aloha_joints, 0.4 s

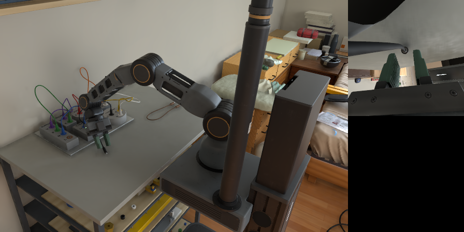R joints -10 60 71 18 80 23, 514 140 37, -54 20 -82, -35 -94 0, 27. Torso joints 518. Base. Camera -283 806 772, 48 -72 -50, -82 -58 4
[-0.181, 1.052, 1.243, 0.307, 1.400, 0.400, 0.29, 0.518, 0.000, 0.000, 0.000]

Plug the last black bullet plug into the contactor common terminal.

[-0.181, 1.039, 1.291, 0.313, 1.332, 0.413, 0.00, 0.518, 0.000, 0.000, 0.000]
